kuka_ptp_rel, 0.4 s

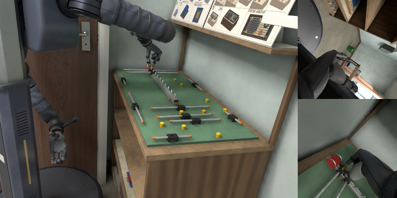R joints 72 24 -87 83 36 -78 85, 646 -107 869, 2 -1 -100, 94 -34 2, 4, tips 16 32 124, 17 58 126, 7 45 63, -10 42 56, -22 42 51. L joints -6 4 -58 42 104 -70 12, 0 -103 621, -67 -57 48, 5 61 79, 96, tips 15 12 123, 21 -106 124, 4 -106 125, -13 -107 122, -28 -104 102. Torso joints 695. Base. Camera -488 -865 1217, 77 51 -38, 58 -81 9

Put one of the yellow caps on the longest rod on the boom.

R: PTP_REL {A1 -0.54, A2 -0.30, A3 -0.27, A4 -0.55, A5 -0.66, A6 0.30, A7 0.14}
R: GRIP(0.0)
